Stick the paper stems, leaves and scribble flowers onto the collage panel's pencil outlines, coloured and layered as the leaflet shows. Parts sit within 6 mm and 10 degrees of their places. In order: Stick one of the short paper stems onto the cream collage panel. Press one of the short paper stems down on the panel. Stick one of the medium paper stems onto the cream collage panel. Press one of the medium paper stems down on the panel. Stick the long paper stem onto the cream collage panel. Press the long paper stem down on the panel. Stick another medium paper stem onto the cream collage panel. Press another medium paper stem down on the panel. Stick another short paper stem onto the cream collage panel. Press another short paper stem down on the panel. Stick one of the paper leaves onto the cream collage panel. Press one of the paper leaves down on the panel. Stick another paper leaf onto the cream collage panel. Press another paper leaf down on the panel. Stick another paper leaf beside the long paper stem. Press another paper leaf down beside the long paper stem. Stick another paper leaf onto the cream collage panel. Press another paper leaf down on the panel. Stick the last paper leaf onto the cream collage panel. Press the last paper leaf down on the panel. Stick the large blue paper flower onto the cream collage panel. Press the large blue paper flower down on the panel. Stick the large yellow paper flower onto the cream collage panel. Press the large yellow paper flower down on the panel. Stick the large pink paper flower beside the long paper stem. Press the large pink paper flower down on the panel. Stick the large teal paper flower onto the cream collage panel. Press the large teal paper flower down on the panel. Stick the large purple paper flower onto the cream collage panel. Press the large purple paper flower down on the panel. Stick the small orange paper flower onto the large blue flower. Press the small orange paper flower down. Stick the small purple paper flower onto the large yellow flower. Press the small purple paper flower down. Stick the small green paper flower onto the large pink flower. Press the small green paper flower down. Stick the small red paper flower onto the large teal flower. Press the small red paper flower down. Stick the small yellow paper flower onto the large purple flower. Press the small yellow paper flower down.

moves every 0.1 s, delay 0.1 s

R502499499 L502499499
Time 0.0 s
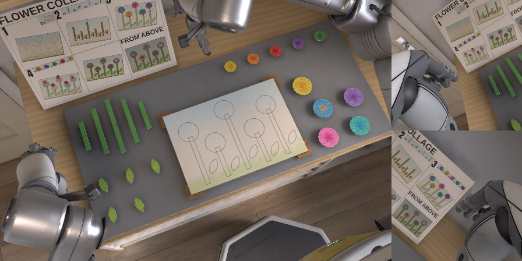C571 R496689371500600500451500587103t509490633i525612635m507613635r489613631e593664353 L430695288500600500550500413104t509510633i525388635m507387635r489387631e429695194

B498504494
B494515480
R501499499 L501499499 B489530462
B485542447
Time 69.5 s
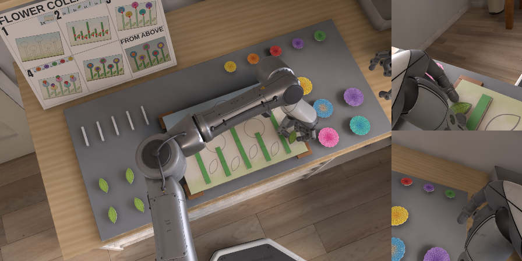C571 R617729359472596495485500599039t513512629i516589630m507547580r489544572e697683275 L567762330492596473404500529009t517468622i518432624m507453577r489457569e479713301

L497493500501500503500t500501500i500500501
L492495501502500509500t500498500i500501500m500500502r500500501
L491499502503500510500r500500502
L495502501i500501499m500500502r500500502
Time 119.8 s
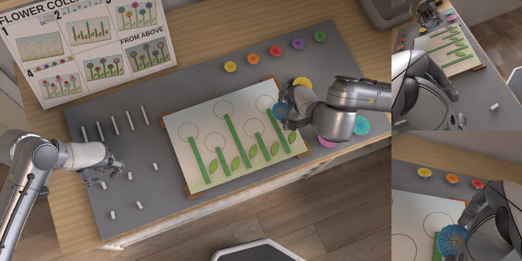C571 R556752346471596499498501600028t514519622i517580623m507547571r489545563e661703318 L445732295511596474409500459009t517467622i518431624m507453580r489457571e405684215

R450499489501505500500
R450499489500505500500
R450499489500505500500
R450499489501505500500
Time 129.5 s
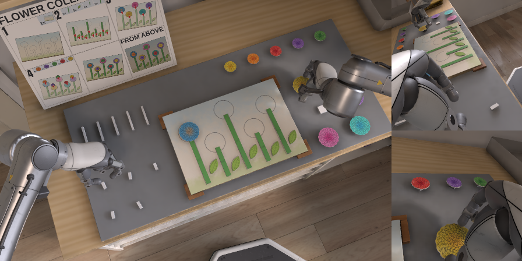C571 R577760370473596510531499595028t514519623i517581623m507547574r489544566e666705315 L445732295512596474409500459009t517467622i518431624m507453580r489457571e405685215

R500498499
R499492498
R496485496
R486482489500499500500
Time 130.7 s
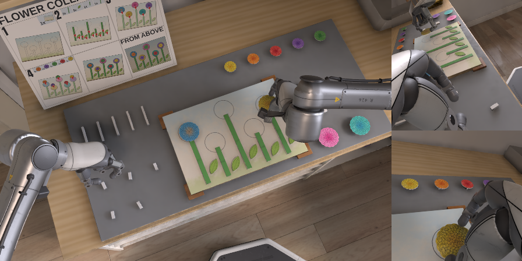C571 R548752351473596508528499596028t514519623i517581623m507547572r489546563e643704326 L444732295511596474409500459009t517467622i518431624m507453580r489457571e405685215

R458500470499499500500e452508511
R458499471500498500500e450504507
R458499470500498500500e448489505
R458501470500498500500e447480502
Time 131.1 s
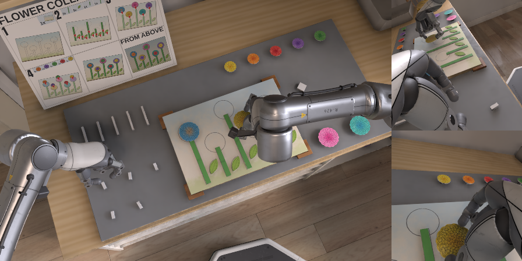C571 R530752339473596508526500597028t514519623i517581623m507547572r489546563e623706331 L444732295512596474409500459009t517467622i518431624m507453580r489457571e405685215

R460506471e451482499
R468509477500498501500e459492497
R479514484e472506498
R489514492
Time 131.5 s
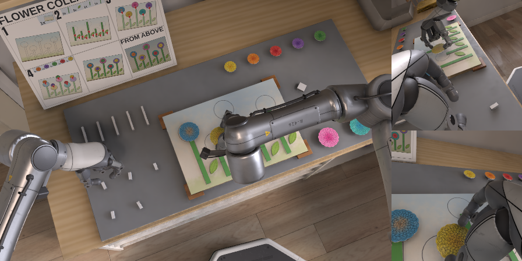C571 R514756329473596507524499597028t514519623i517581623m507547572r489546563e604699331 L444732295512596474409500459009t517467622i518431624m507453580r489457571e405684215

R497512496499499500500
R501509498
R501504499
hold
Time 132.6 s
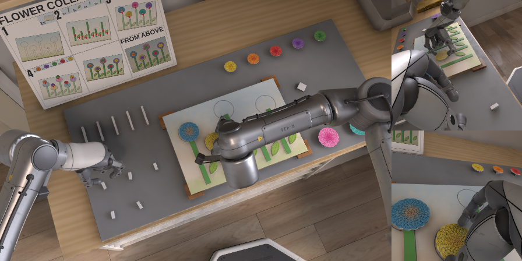C571 R512760328473596506523500597028t514519623i517581624m507547572r489546563e600703330 L444732295512596474409500459009t517467622i518431624m507453580r489457571e405684215

R501488500t499497503i499504503m500500502r500499502
R502490507t499493506i500507506m500500505r500499504
R502494514t498492505i500507506m500500506r500499505
R503499521t499496502m500500506r500499505
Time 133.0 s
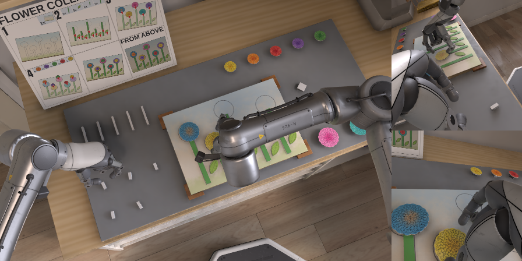C571 R512757328473596506523500597034t514515626i516586627m507547573r489545565e601701330 L444732295512596474409500459009t517467622i518431624m507453580r489457571e405684215

R503501523t500497500r500499504
R502503516
R502504506501500501500t500501500m500500501
R501504500
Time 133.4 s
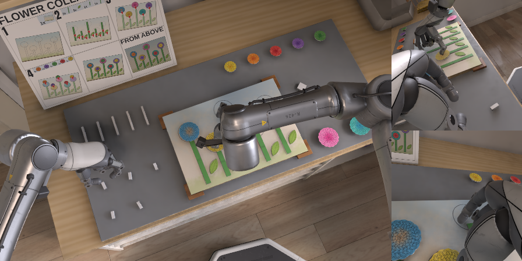C571 R513758337473596506523501597042t512510629i516590630m507547579r489543571e604701331 L445732295512596474409500459009t517467622i518431624m507453580r489457571e405684215

R501503499
hold
R501504500
Rt500501501
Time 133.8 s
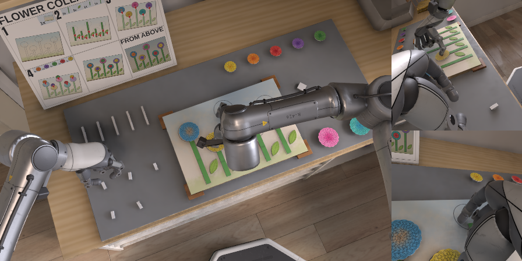C571 R513758337472596506523501597040t513512629i516590630m507547580r489543571e604701331 L445732295512596474409500459009t517467622i518431624m507453580r489457571e405684215

hold
R501503500
R501498500
R503493500
R511485499501498500500
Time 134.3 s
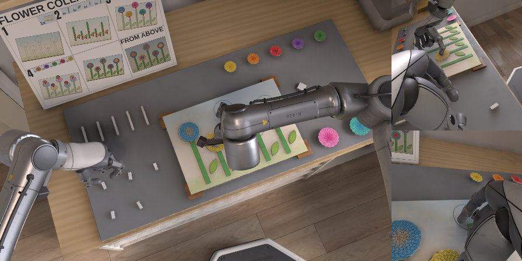C571 R513758337472596506523501597040t513512630i516590630m507547580r489543571e605701331 L444732295512596474409500459009t517467622i518431624m507453580r489457571e405684215

R522479497501494500500
R536482497501492500500t500500499e541491500
R546488497500490500500e555497498
R552495497499490500500e563498494
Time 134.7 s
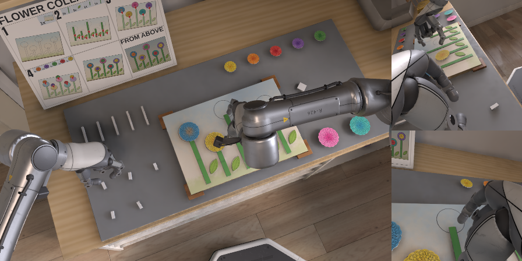C571 R523751336472596505515499599039t513513629i516590630m507547580r489543571e614697331 L445732295512596474409500459009t517467622i518431624m507453580r489457571e405684215

R554497497500490500500e565495489
R554500495500490500500e566497484
R554499495499489500500
R554499496499489500500
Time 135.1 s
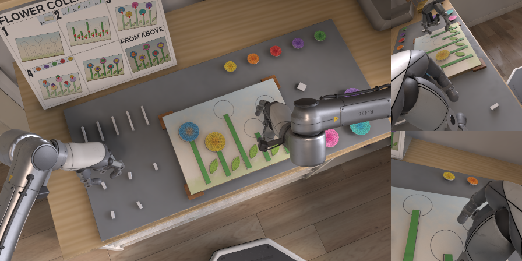C571 R544750334471596501500499600039t513513629i516590630m507547580r489543571e641695327 L444732295512596474409500459009t517467622i518431624m507453580r489457571e405685214

R555500496499489500500
R555500496500490500500
R554500496500490500500
R554500496499490500500
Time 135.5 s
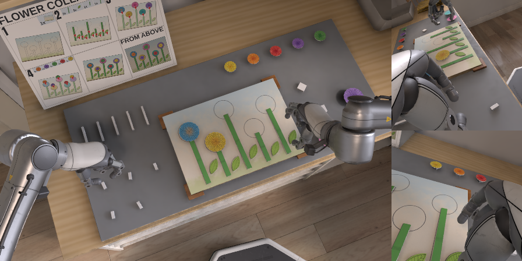C571 R566750332472596497485499599039t513513629i516590630m507547580r489543571e668693312 L445732295512596474409500459009t517467622i518431624m507453580r489457571e405685214

R553501497499490500500
R549504497500490500500
R542507498500490500500
R527510499499491500500
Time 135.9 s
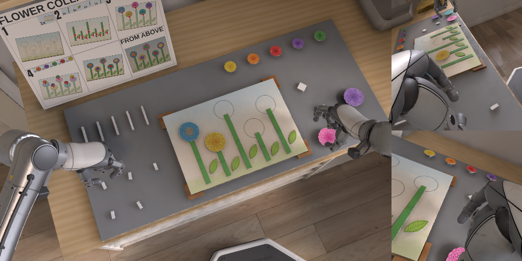C571 R587752331473596493471499596039t513513629i516590630m507547580r489543571e689688290 L445732295512596474409500459009t517467622i518431624m507453580r489457571e405685215

R514511500499494500500
R505508500
R502503499500499500500
hold
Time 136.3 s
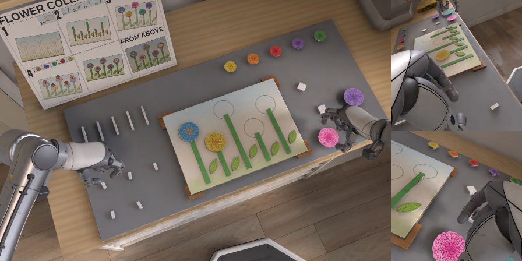C571 R592755331474596490464500593039t513513629i516590630m507547580r489543571e694687282 L445732295512596474409500459009t517467622i518431624m507453580r489457571e405685215

hold
hold
hold
R499500499
R498500499
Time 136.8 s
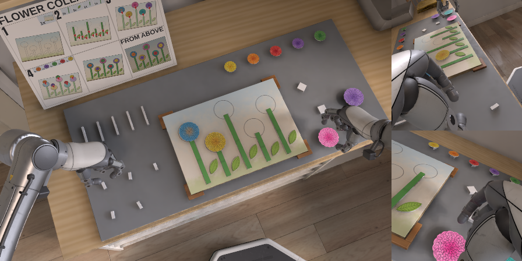C571 R592755331474596490464500593039t513513629i516590630m507547580r489543571e695687282 L445732295512596474409500459009t517467622i518431624m507453580r489457571e405685215

hold
hold
hold
R501504499
R501509499
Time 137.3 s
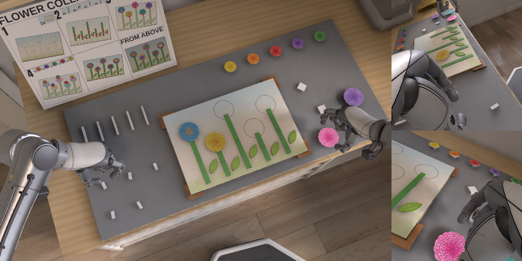C571 R592756330474596490464500593039t513513629i516590630m507547580r489543571e694687283 L445732295512596474409500459009t517467622i518431624m507453580r489457571e405685215

R500511500500500501500
R500511500
R500508500
R500505499
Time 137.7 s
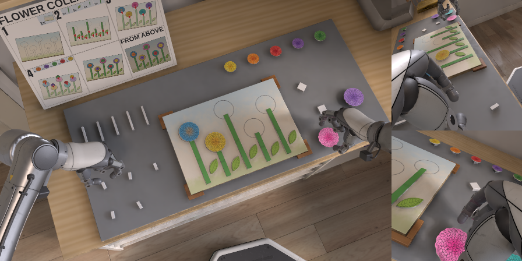C571 R592760331473596490464500593039t513513629i516590630m507547580r489543571e694689284 L445732295512596474409500459009t517467622i518431624m507453580r489457571e405685215

R501502499
R501501499
hold
hold
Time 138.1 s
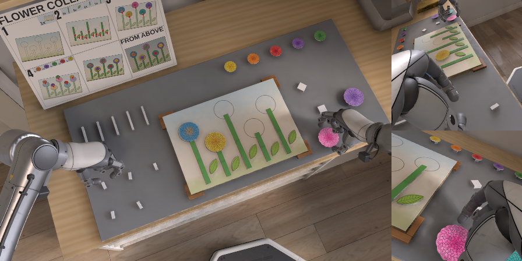C571 R592761331473596490464500593039t513513629i516590630m507547580r489543571e694690284 L445732295512596474409500459009t517467622i518431624m507453580r489457571e405685215

Rt500501498i500498498
Rt501504495i500495495
Rt501505495i500495495
Rt501504496i500495495
Rt499498502i500495497
Ri500495499
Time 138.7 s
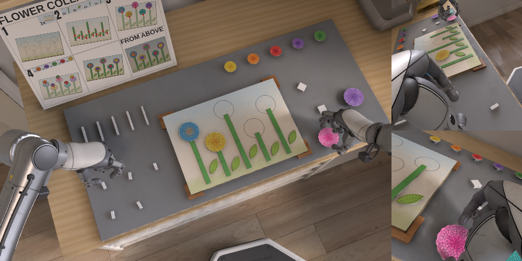C571 R592761331473596490464500593031t514517623i516583624m507547580r489543571e694690284 L445732295512596474409500459009t517467622i518431624m507453580r489457571e405685215

Ri500496500
Ri501495500
Ri501495500
Rt500504499i500498500
Rt501508498i501496499m500500498r500500499
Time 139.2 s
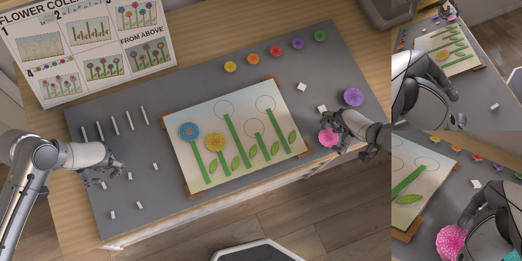C571 R592761331473596490464500593033t513513627i517578624m507547580r489543571e694690284 L445732295512596474409500459009t517467622i518431624m507453580r489457571e405685215

Rt501508498i501495498m500500496r500500497
Rt501506498i501494498
R500496499t500504498m500500497r500500497
R500494499t500504499i500495499m500500497r500500497
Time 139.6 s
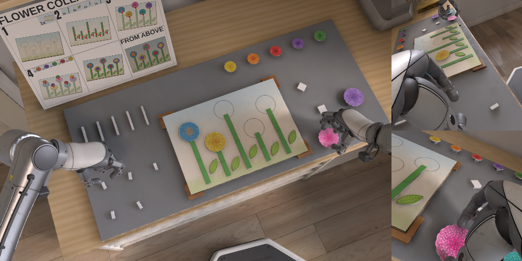C571 R592761331473596490464500593028t514517625i517578624m507547576r489543568e694690284 L445732295512596474409500459009t517467622i518431624m507453580r489457571e405685215

R500494499t500505499m500500497r500500497
Rm500500497r500500497
hold
Rm500501498r500501498
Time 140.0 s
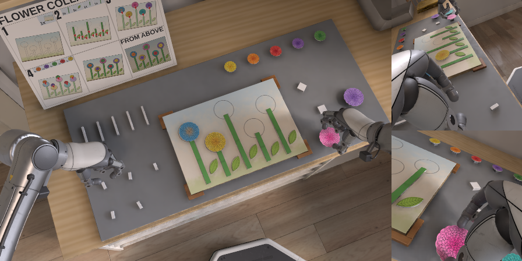C571 R592760331473596490464500593029t514517624i517577624m507547572r489544564e694689284 L445732295512596474409500459009t517467622i518431624m507453580r489457571e405685215

R500498499
R499492500500502500500
R495485501500504500500
R483483504500507500500e488498519
R469485507500508500500
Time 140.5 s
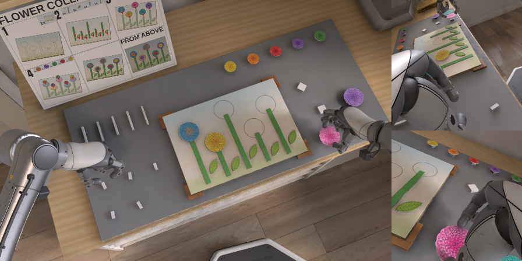C571 R591757331473596491466500594029t514517624i517577624m507548571r489544563e694688284 L445732295511596474409500459009t517467622i518431624m507453580r489457571e405685215

R458489511500509499500
R453494513500510499500
R451497513501510500500t500505500i501496499r500501500
R451499513501509500500t500505500
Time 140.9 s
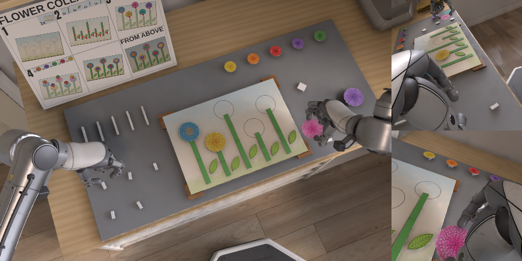C571 R576753336472596493478501598029t514517624i517577624m507548571r489544563e681691301 L445732295511596474409500459009t517467622i518431624m507453580r489457571e405685215

R451499513501509500500t500504500
R451499513501510500500t500504499e440508538
R451499513501510500500e441504532
R451499513501510500500e441504527
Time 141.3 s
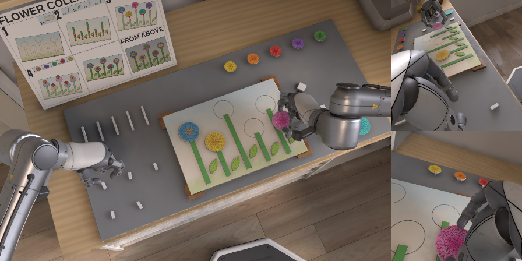C571 R556752342471596497491500600029t514517625i517577624m507548571r489545563e660696318 L445732295511596474409500459009t517467622i518431624m507453580r489457571e405684215

R452500513500510500500e441506522
R452499513501510500500e441505518
R452502513501509500500e440507514
R454505512501509500500
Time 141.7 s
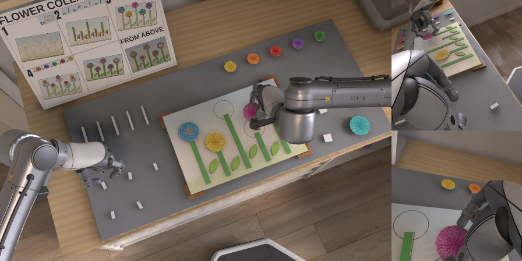C571 R536752348471596501505501600029t514517624i517577624m507548571r489545563e636698328 L444732295511596474409500459009t517467622i518431624m507453580r489457571e405685215

R463510510501510500500
R474515507501510500500
R487515504501507501500
R495512501501505501500
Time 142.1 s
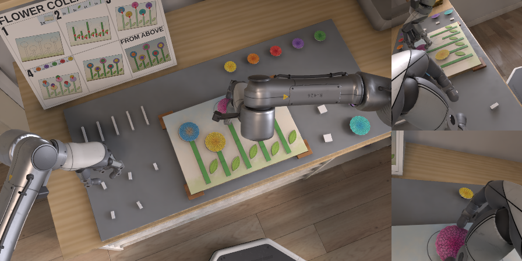C571 R520756353473596505519500598029t514517624i517577624m507548571r489545563e616701331 L444732295512596474409500459009t517467622i518431624m507453580r489457571e405685215

R501508499
R501505499
hold
hold
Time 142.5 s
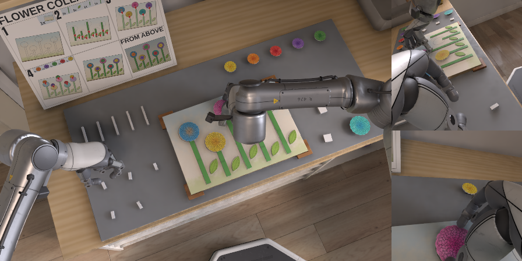C571 R518760353472596507523500597029t514517624i517577624m507548571r489545563e613703331 L445732295512596474409500459009t517467622i518431624m507453580r489457571e405684214

R501501500t500502500i500498499
Rt500500501i500500501
R501500499t500499501i500501500
R501498499
Rt500498502i500502500
Rt500499501i500502500
Rt498494505i499506501
